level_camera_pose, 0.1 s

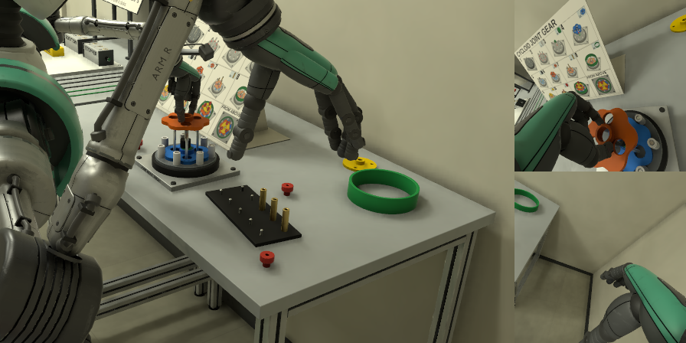R 52 256 636, 0 100 0, 95 0 33, 96, tips 15 -12 123, 21 106 124, 4 106 125, -13 107 122, -28 104 102. L -125 486 1359, 0 100 0, -38 0 -93, 17, tips 15 -24 124, 15 -68 126, 7 -45 63, -10 -43 56, -22 -42 51. Base. Camera 1469, 3 41 91, 100 -7 0
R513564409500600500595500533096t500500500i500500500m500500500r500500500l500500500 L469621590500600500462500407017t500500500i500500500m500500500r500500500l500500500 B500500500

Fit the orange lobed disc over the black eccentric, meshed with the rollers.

L469623590500600500462500407002t501491498i501509498m500501500
